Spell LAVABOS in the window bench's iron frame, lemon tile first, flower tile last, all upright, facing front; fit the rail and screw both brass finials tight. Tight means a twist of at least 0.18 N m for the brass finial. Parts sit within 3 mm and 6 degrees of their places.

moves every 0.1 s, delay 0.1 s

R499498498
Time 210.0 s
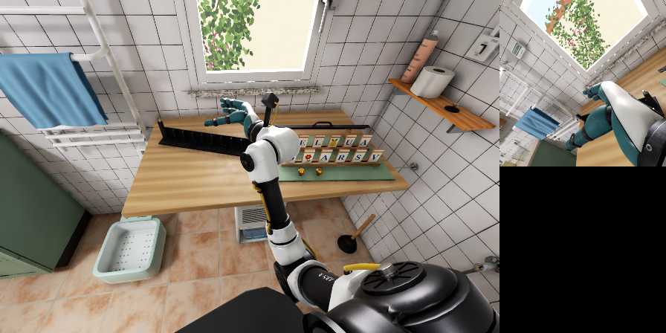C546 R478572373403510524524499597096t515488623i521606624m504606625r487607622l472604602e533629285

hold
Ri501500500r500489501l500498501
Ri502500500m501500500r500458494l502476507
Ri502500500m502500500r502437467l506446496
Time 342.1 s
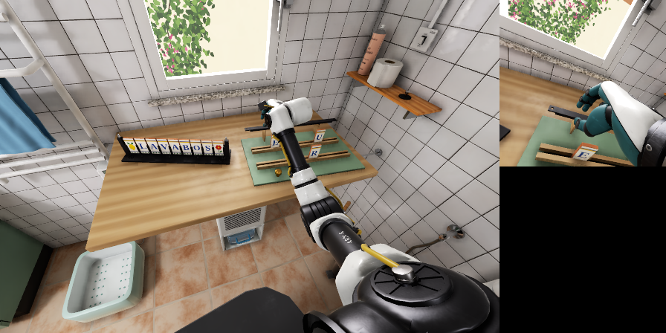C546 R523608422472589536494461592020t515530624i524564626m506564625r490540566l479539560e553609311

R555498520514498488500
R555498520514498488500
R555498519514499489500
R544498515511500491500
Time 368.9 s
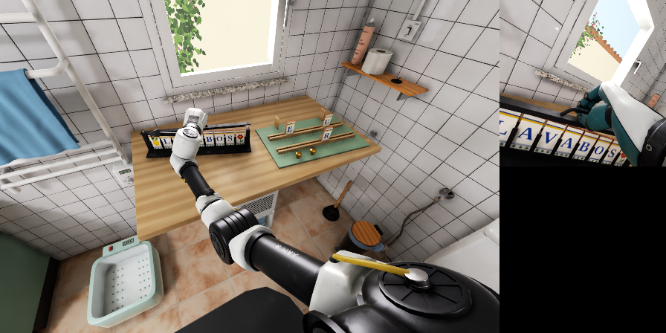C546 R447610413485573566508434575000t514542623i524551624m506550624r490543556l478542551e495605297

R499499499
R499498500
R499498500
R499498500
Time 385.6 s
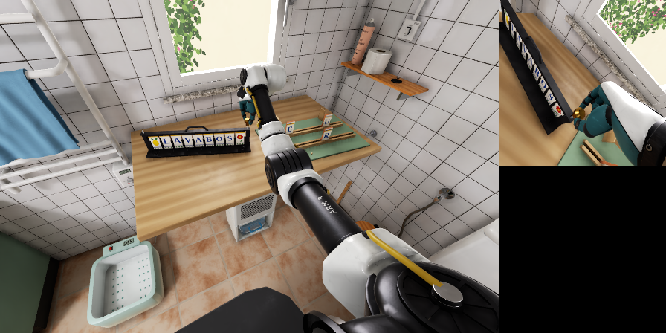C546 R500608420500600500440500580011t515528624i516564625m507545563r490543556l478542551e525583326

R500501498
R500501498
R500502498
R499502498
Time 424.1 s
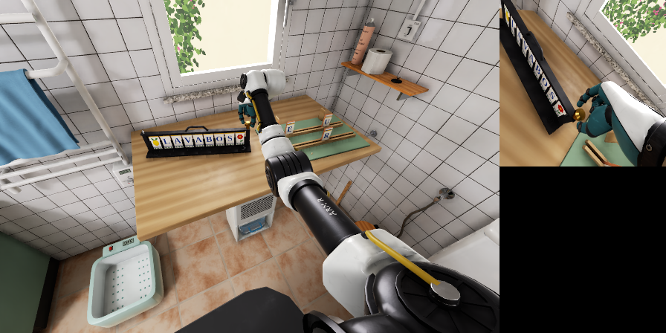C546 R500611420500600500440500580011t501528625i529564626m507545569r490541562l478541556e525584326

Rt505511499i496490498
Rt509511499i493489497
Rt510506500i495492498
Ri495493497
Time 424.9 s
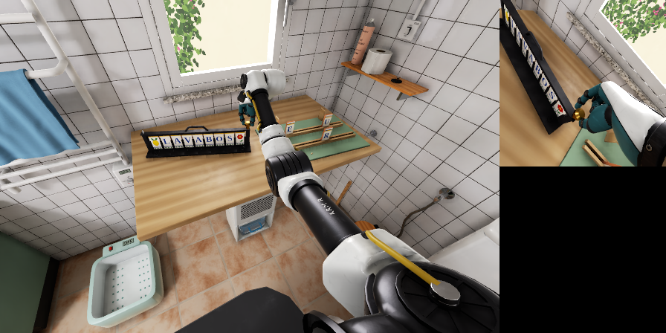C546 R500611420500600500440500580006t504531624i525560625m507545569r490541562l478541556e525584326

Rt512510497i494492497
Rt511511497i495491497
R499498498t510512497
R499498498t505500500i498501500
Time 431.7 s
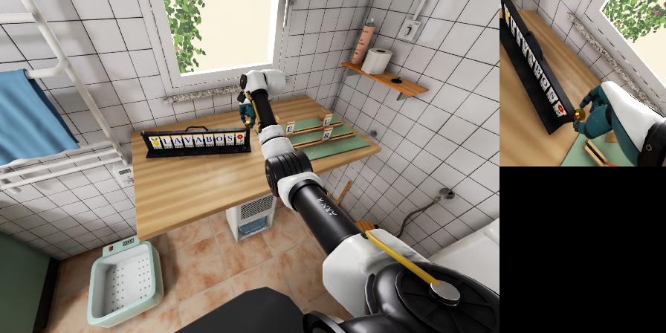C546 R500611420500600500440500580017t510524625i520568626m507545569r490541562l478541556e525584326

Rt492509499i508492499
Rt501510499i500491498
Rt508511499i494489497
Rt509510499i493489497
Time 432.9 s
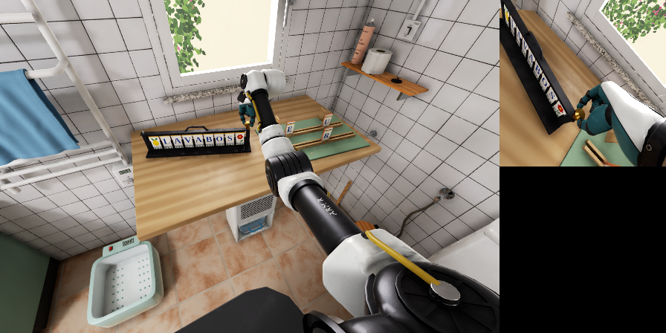C546 R500611420500600500440500580009t510530624i520562626m507545569r490541562l478541556e525584326

Rt508511497
Rt503498500i499503500
Rt502495500i499505500
Rt500496500i500505500
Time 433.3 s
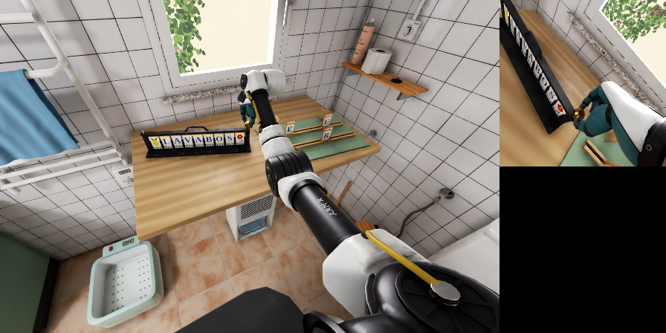C546 R500611420500600500440500580013t515527625i515565625m507545569r490541562l478541556e525584326

Rt494498500i506502500
Rt487503500i512498500
Rt484507500i515494500
R500498498t488509500i510492500
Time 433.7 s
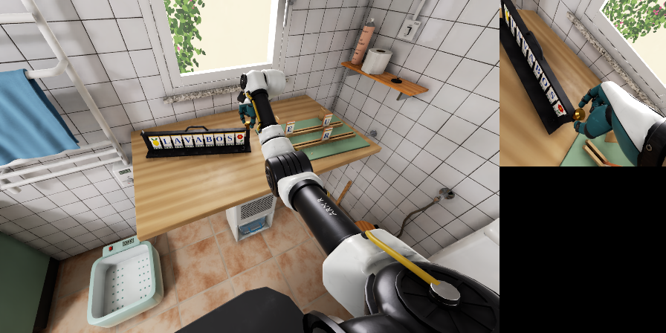C546 R500611420500600500440500580015t506525625i524566626m507545569r490541562l478541556e525584326

Rt497509499i503491499
Rt506511499i496490498
Rt510511498i493489497
Rt510506500i494492498
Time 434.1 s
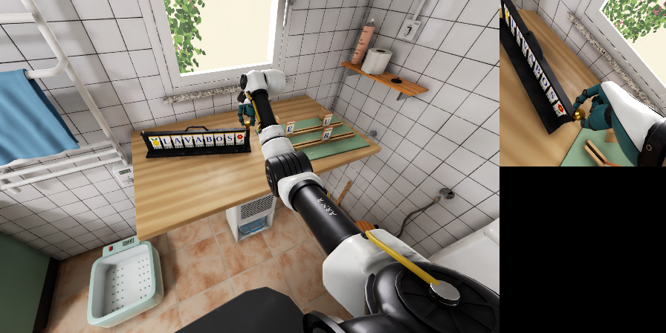C546 R500611420500600500440500580001t500535624i530557625m507545569r490541562l478541556e525584326

Ri495493498
Rt511506499i495493497
Rt511507498i494493496
Rt512507497i493493496
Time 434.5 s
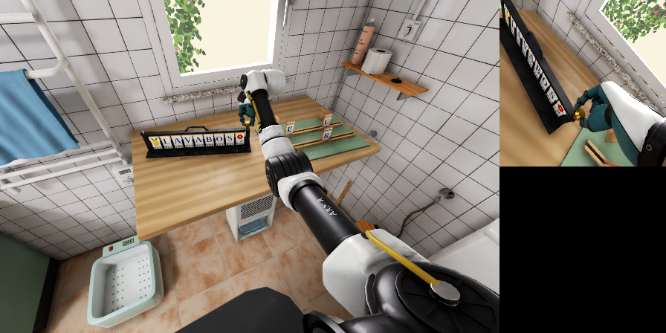C546 R500611420500600500440500580004t502533624i527559626m507545569r490541562l478541556e525584326

Rt513508497i493493496
Rt513510497i494492497
Rt512511497i496491497
hold
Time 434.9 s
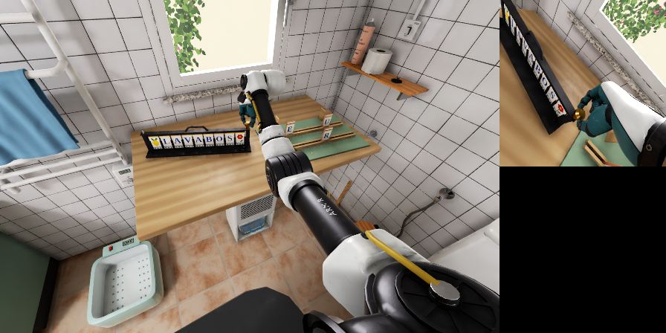C546 R500611420500600500440500580010t509528624i518563625m507545569r490541562l478541556e525585326

Rt506499500i498502500
Rt505496500i498505500
Rt504496500i498505500
Rt498498500i503503500
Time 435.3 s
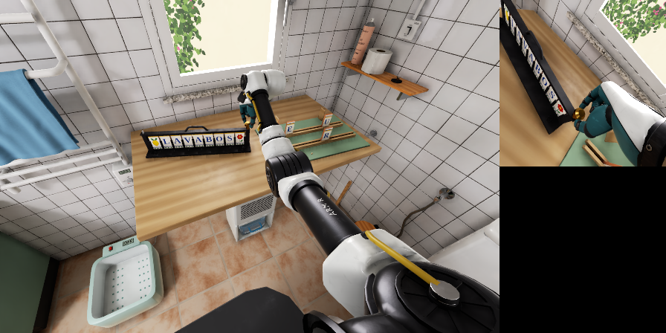C546 R500611420500600500440500580015t515525624i515566625m507545569r490541562l478541556e525585326

Rt490501500i510500500
Rt485505500i515495500
Rt485508500i513492500
Rt493509500i506492500
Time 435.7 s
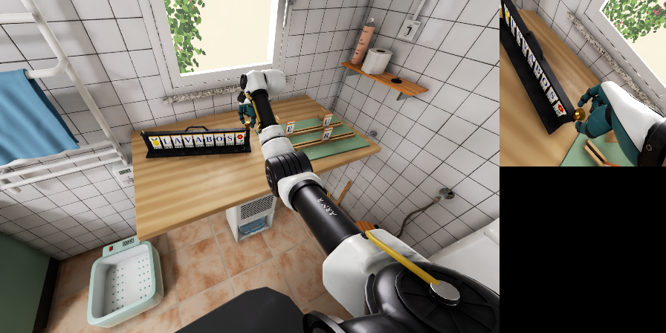C546 R500611420500600500440500580013t503527625i528565625m507545569r490541562l478541556e525584326

Rt502510499i498490498
Rt509512499i494489497
Rt511507500i494492498
hold
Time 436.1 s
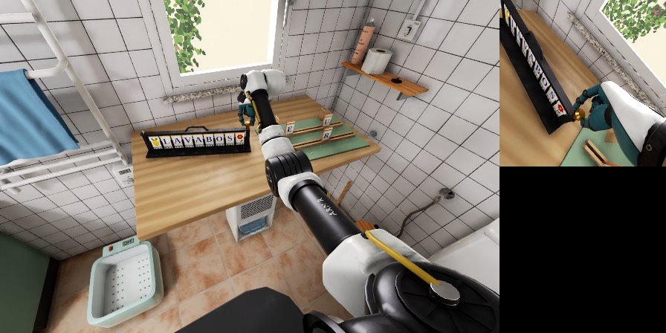C546 R500611420500600500440500580000t501536624i529557625m507545569r490541562l478541556e525584326

Rt510504499i495493497
Ri495494497
Rt511505498i494494497
Rt513505498i493494497
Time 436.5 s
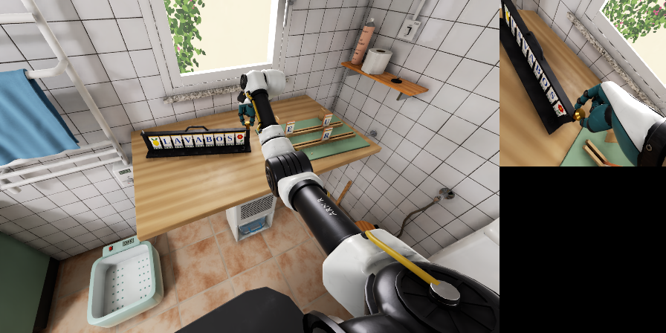C546 R500611420500600500440500580002t503534624i526558625m507545569r490541562l478541556e525584326

Rt514506498i493493497
Rt514508498i494492497
Rt513510498
Rt509509498
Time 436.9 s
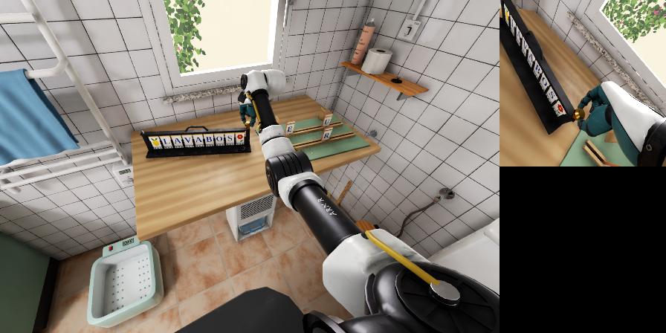C546 R500611420500600500440500580008t507530624i517562625m507545569r490541562l478541556e525584326

Rt508505499i500494498
Rt507497500i499502500
Rt507493500i498506500
Ri499505500
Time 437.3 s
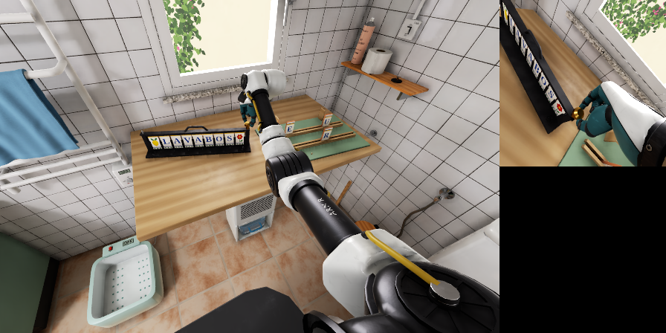C546 R500611420500600500440500580012t512527624i515565626m507545569r490541562l478541556e525585326

hold
Rt500499500i501501500
Rt499500500
Rt500501500i499500500
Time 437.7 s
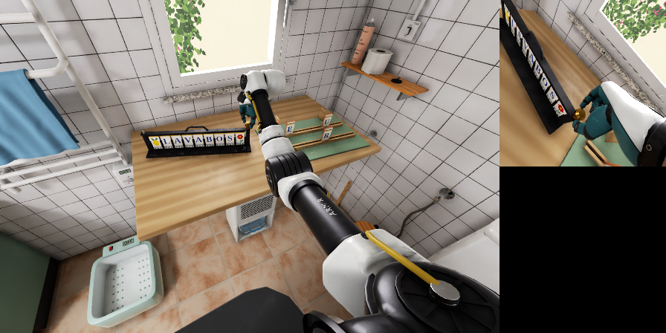C546 R500611420500600500440500580018t515524624i516568625m507545569r490541562l478541556e525584326

Ri500501500m500500502r500500502l500499501
Rt500500501i500501500r500498503l500500502
Ri500498500m499499505r500499503l500499504
R500499498t500504501i500495500
Rt500505500i500495500r500500501
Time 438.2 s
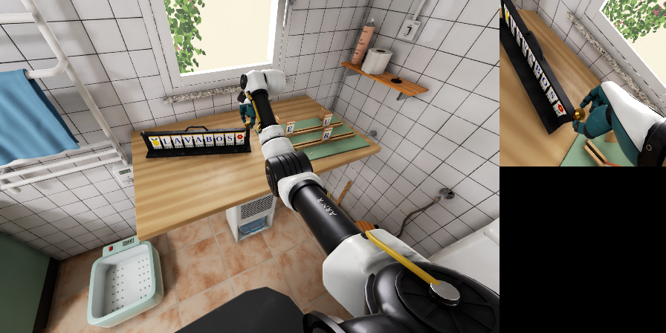C546 R500611420500600500440500580016t515525625i515567626m506544574r490540565l478540559e525585326

R501499498t499506500i500494500
Rt499501500i500494500
Rt500508498i501492498m500500499l501500499
Rt502520494i503481493m500500497r500500497l501500498
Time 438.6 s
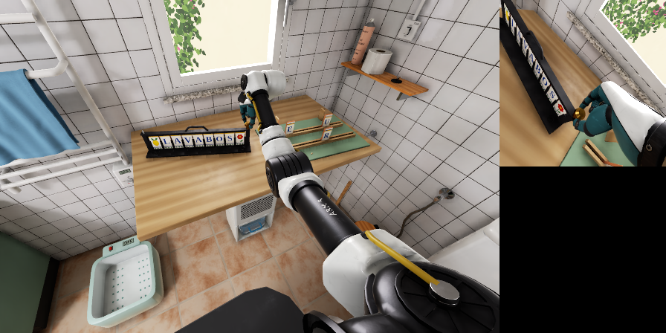C546 R500611420500600500440500580011t515527625i515564626m506544574r490540566l479539559e525585326

Rt503531488i505472487l501500497
Rt503528490i505474489m500500497r500500497
Rt501519494i502483494m500500497r500500497l501500497
Rt501514496i503487496m500500497r500500497
R499498498500503500500i502487496m500500497r500500497l500500498
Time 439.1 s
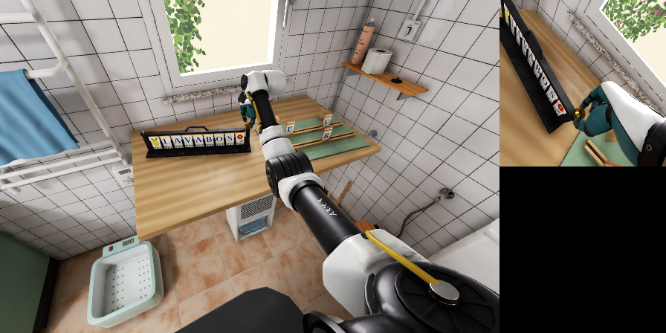C546 R500612420500600500440500580010t515529625i515564625m506544570r490540562l479540556e525585326

R499498498500506500500m500500497r500500497l500500498
R499498498500508500500t501514496m500500497l500500498
R499498499500508500500
R500498499500509500500m500500497r499501498l500501498
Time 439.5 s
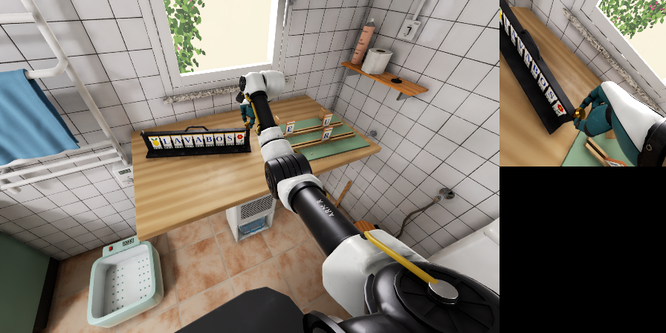C546 R500612420500600500446500584010t514528624i515564625m506544566r491540559l479540553e524586325

R500498499500509500500t503516495i502485495
R500498498500509500500t504519494i503482494m500501498
R500498499501508500500t505522493i504479492r500502499l500501499
R500498499501508500500t506525491i504477491m500501499
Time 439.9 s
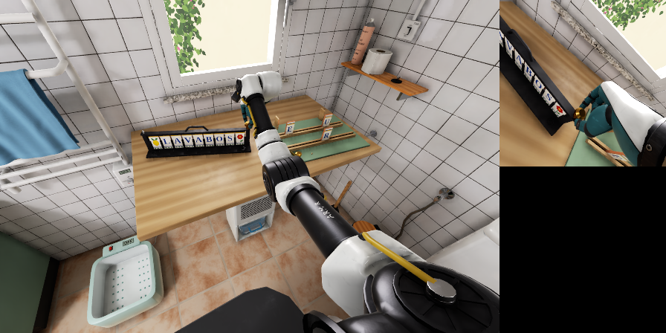C546 R500612420500600500456500590010t513528624i515563625m506545563r490540557l479541552e523588324

R500498498500508500500t507528490i504474489
R500498498500509499500t507531487i504472487r500501499
R500498499500509499500t508531488
R500498499500509500500
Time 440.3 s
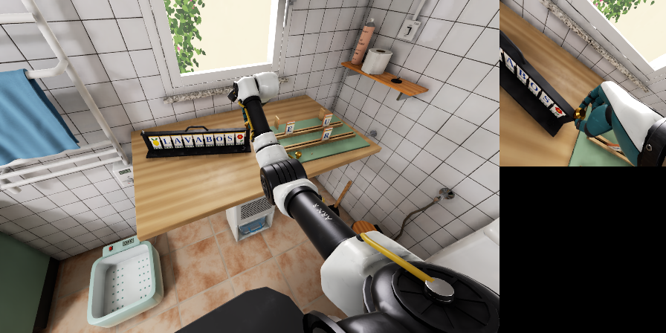C546 R500612420500600500466500594010t512529624i517563625m506545563r490542556l478541551e522589323

R500498499500508500500
R500498498500508500500
R500498498500508500500t511531488
R500498498500509500500
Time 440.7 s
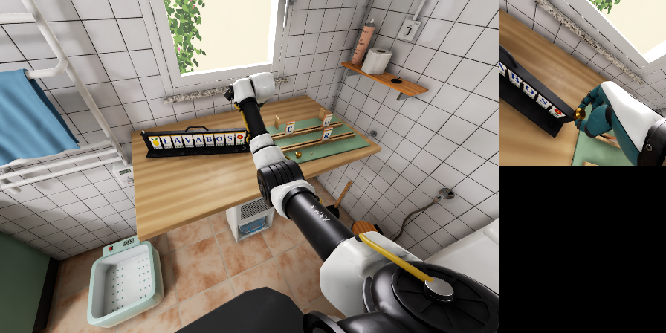C546 R500612420500600500476500597010t511529624i518562625m506545563r490543556l478541551e520589323

R500498498500509500500
R500498498500509499500t513531488i503473488
R500498499500509499500
R500498499500509500500
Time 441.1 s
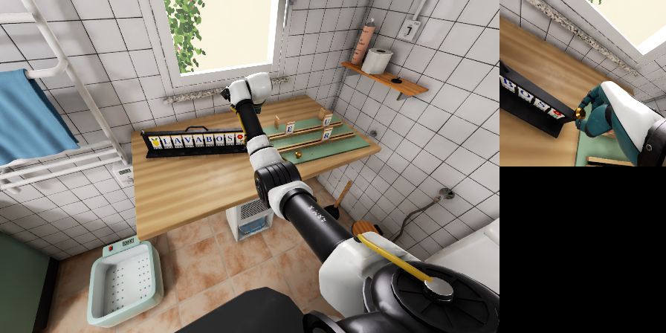C546 R500612420500600500487500599010t511529624i517562625m506545563r490543556l478541551e518589322

R500497498500508500500
R500498498500506500500t514532487
R500498498500505500500
R500498498501504500500
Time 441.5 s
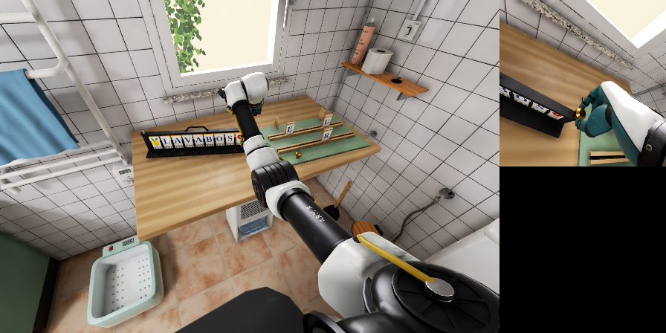C546 R500612420500600499496501600010t512529624i516562625m506545563r490543556l478541551e517589322

hold
R500498498500503499500
R500498499500504500500
R500497499500504500500t515532487i504474489
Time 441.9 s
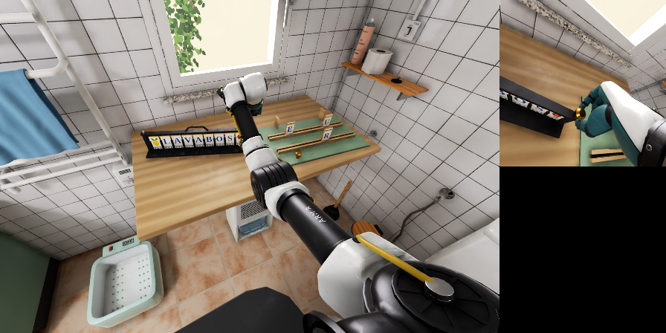C546 R500612420500600500500500600010t512529624i516562625m506545563r490543556l478541551e516589322

R500497498500504500500
R500498498500503500500
R498498499501503500500i502472487
R498498499501503500500
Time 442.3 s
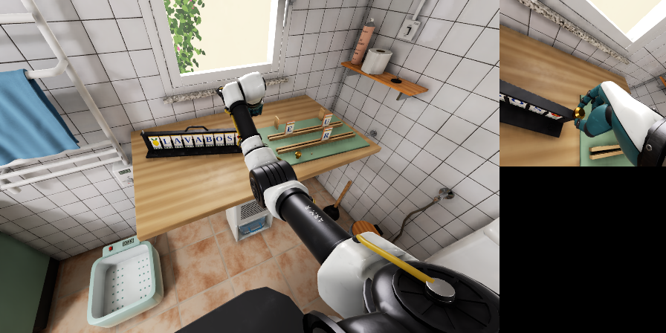C546 R500612420500600500504500600010t514529624i520563625m506545563r490543556l478541551e516589322

R498498499500504500500t515532486
R500498498500506500500i505475489
R500498498500508500500
R500498499500498500500
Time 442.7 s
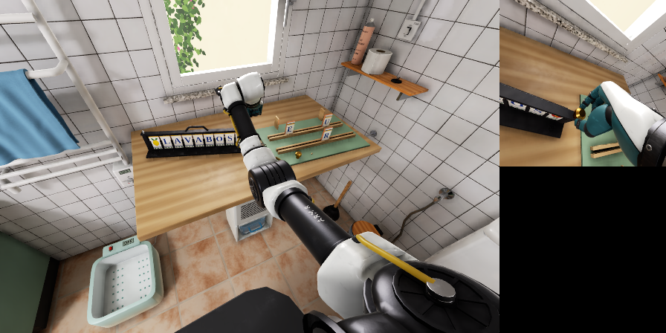C546 R500612420500600500509500600010t513529624i515563625m506545563r490543556l478541551e515588321

hold
hold
R499498499
hold
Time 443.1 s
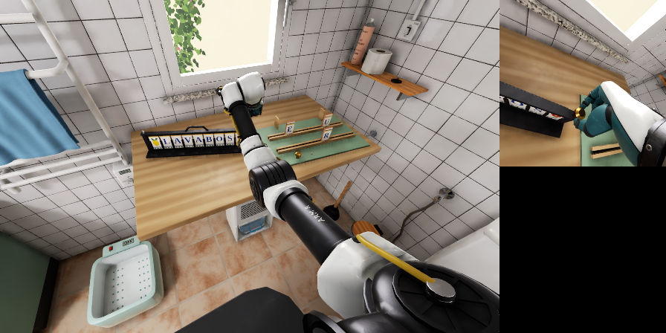C546 R500612420500600499505501600010t515529624i516563625m506545563r490543556l478541551e516588322

R499498499501503500500
R498497499501506500500
R498497499501508500500
R497497499500506500500
R498497499
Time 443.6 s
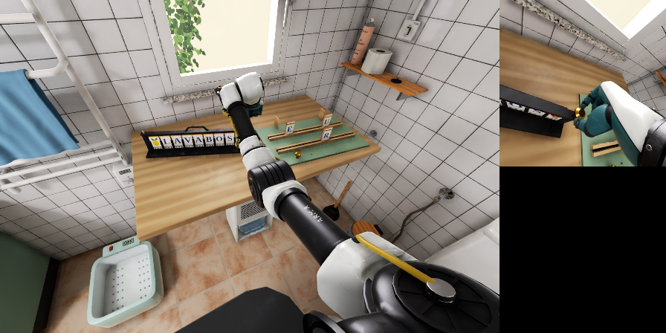C546 R500612420500600500511500599010t515529624i516563625m506545563r490543556l478541551e514588322

hold
hold
R499498498500500500500
hold
hold
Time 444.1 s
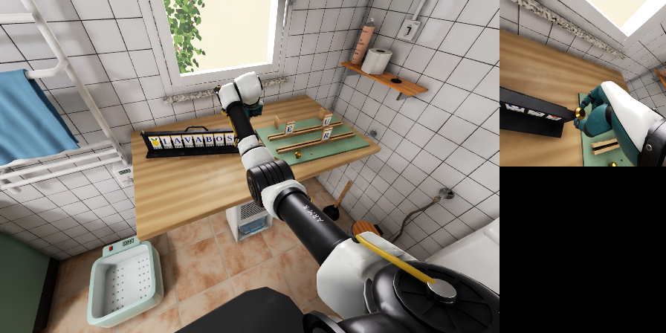C546 R500612420500600499511500599010t515529624i516563625m506545563r490543556l478541551e514588322

R499498499
R500498498500500500500
Rt515532486i504474489
hold
hold
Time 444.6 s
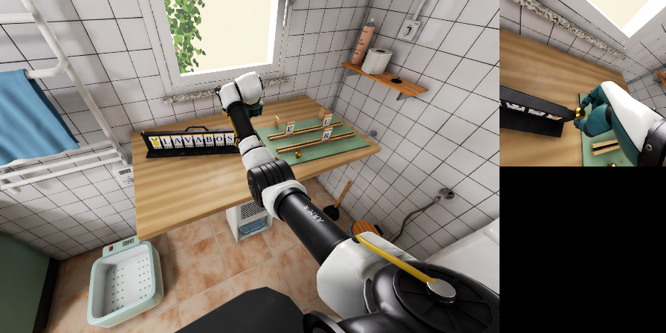C546 R500612420500600499510501599010t516529624i515563625m506545563r490543556l478541551e515588321

hold
R499497499501498500500t508520494i502484495
R498497499501495500500t501503499i500497499
R498497499501492500500t500498500i500502500
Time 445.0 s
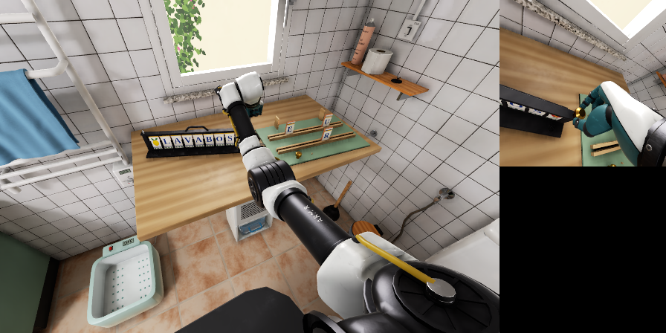C546 R500612420500600500507500600011t517528625i515563625m506545563r490543556l478541551e515589321

R499497499500492500500t500497500i500504500
R499497499500494500500t500493500i500507500m500500502r500499502l500499501
Rt499493499i500507500r500497503l501497503
Rt499496500i500504500m500498507r500498506l501498505
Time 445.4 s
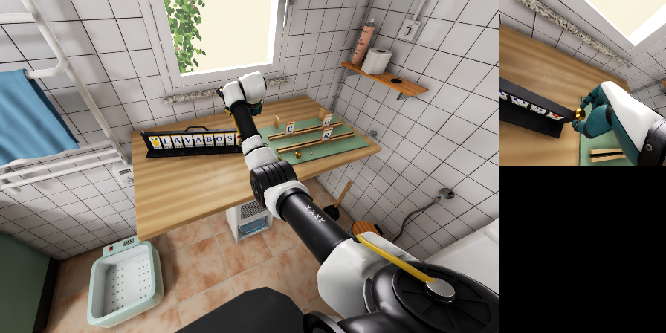C546 R500611420500600500499500600021t516521624i515570625m506545564r490541557l478540552e516589322

Rt499500500m500498508r500499504
Rm500499507
Rm500500502r500500504l500500502
R500499498m500500502r500501504
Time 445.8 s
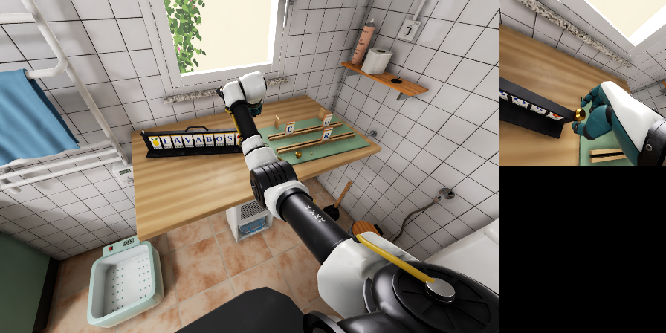C546 R500611420500600500499500600021t515521624i515572625m506543572r490540562l479539556e516589322

R501499499m500500502l500500502
R501499499r500500502l500500502
hold
hold
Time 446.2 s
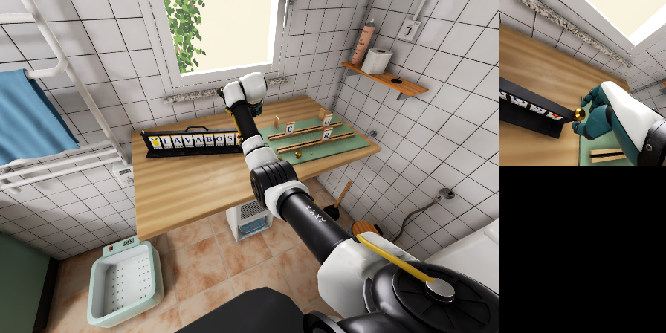C546 R500612420500600500499500600021t515521624i515572625m506543574r490540566l478539559e517589322

R503479496500498500500
R509462494500495500500
R520463491500489500500
R529482487500484500500
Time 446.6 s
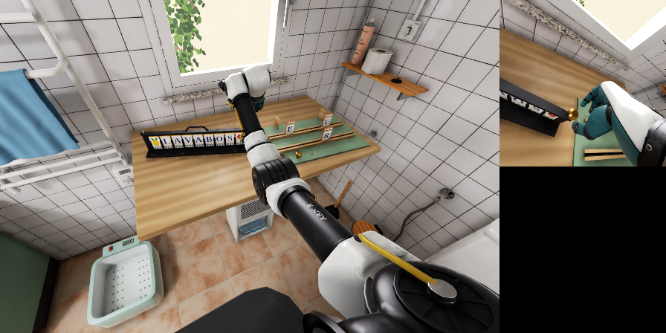C546 R504602419500600500492500600021t515521624i515572625m506543574r490540566l478539559e519587323

R535498485500481500500
R536500485500480500500
R536501485500479500500
R536501485500479500500
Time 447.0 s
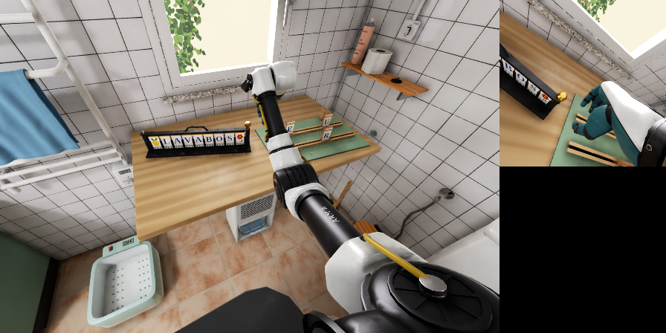C546 R517602414501600500467500594021t515521624i515572625m506543574r490540566l478539559e535593323

R536501485500480500500
R536501484499480500500
R536502484499480500500
R537503484500480500500
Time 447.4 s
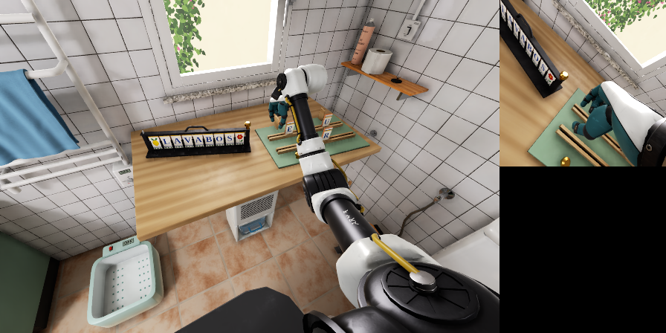C546 R531603409501600500443500582021t515521624i515572625m506543574r490540566l478539559e553594322

R540507483500480501500
R543513483500482501500
R543524483500487501500
R539531484
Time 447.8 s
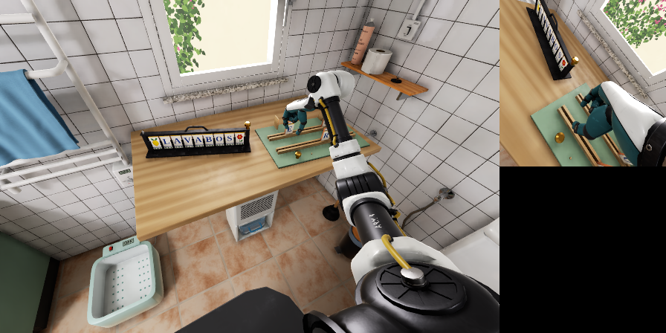C546 R547609403500600501425500566021t515521624i515572625m506543574r490540566l478539559e573593316

R524523489500498500500
hold
hold
hold
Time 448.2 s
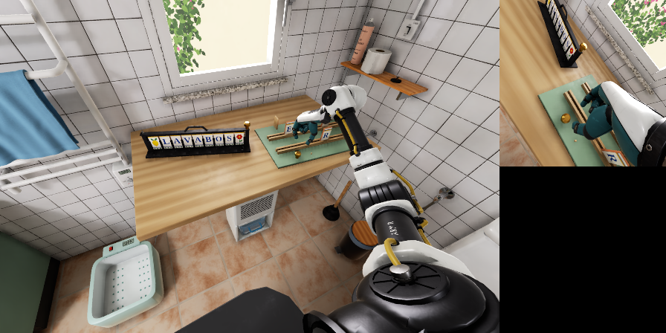C546 R553615401500600501424500565021t515521624i515572625m506543574r490540566l478539559e580593312

hold
R500513498
R500528498
R500539498499500500500
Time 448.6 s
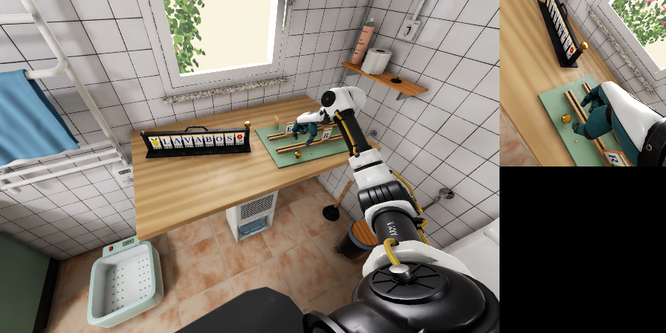C546 R553620401500600500424500565021t515521624i515572625m506543574r490540566l478539559e580595311

R500536499t500505500i500496500
R500529499
R499521498t500505500i500496500
R499510498t500504500i500496500
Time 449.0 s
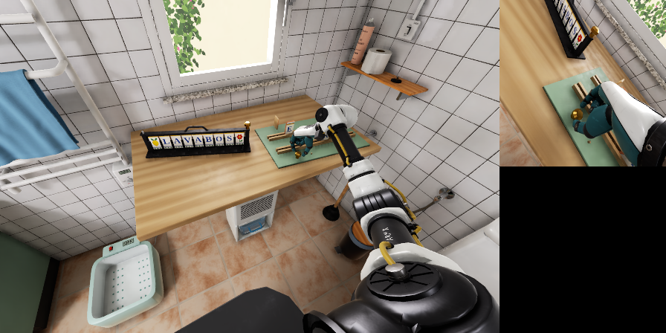C546 R553633401500600500424500565015t516526624i515568625m506543574r490540566l478539559e578599309

Rt500504500i500496500
Rt500504500i500496500
Rt499500500i499500500
Rt500504499i500496499r500500499
Rt500509498i501492498m500500498r500500497l501501498
Rt501512497i502489497m500500497
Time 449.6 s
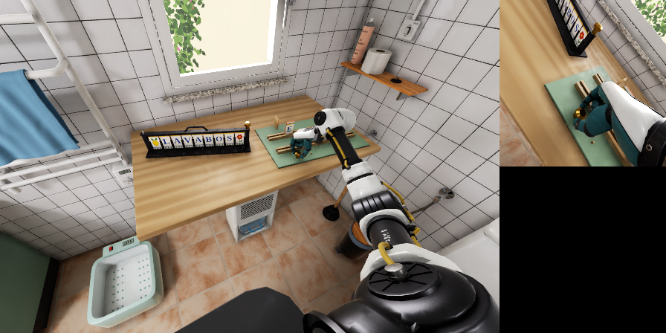C546 R553634401500600500424500565011t515528624i515565625m506543573r490540565l479539559e578599309

Rm500500497r500500497l501501497
Rt501512497i501489497m500500497r500500497
Ri501489497m500500497l500500498
Rm500500497r500500497l500500498
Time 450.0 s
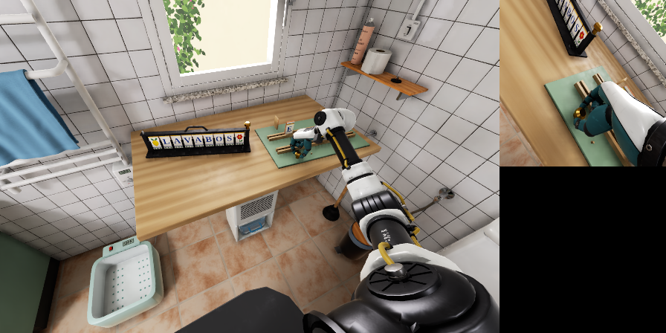C546 R553634401500600500424500565010t515529624i515565625m506543569r490540561l479540555e578599308

Rm500500497l500500498
Rm500500497r500500497l500500498
hold
Rm500500497r499501498l500501498
R499486499
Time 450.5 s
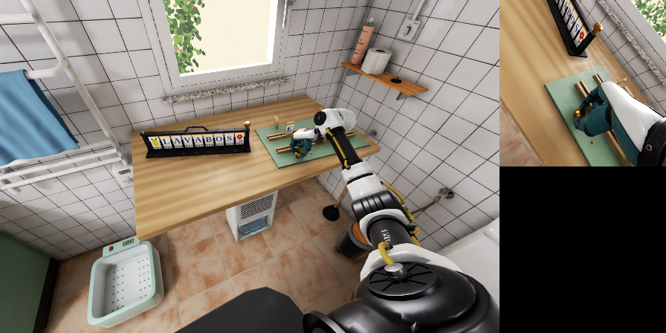C546 R553634401500600500424500565010t515529624i515565625m507543565r491540558l479540553e578599308

R499465499
R499446499m500502499r500501499l500501499
R500439498
R495441498500501500500
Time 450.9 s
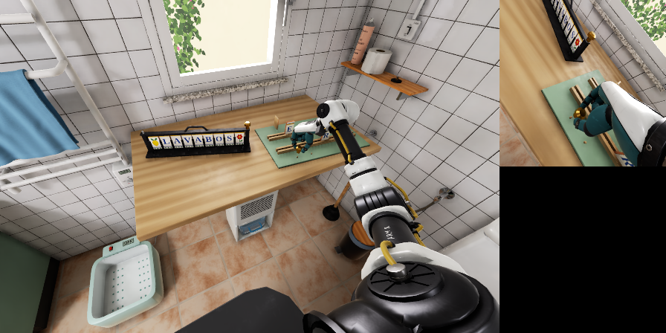C546 R553621401500600500424500565010t515529624i515565625m507544563r490541557l478542551e580594311

R487444499500502500500r500502499
R472455500500504500500
R457471501500507500500
R446487502500509500500
